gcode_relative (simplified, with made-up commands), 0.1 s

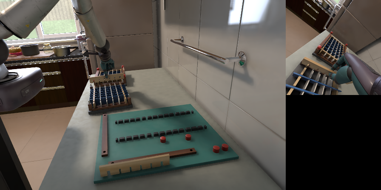R 389 435 122, 0 8 -100, 2 100 8, 0, tips 15 36 125, 16 53 126, 7 44 68, -9 40 60, -20 39 56. Base. Camera 490 -651 437, 10 91 -40, 99 -13 -6

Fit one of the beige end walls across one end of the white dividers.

G91 G1 X-0.2 Y0.5 Z-0.5
